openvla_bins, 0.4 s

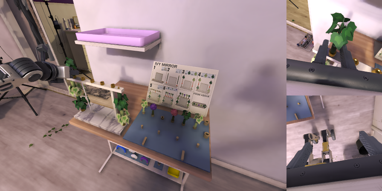R 405 10 164, 0 82 57, 93 20 -29, 110. L -341 -112 578, 10 -16 98, 99 8 -9, 28. Base. Head 21 35. Camera 516, 0 -82 -57

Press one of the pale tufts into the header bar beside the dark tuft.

128 128 128 128 128 128 255 127 131 121 128 128 127 64 128 128 128 128 128
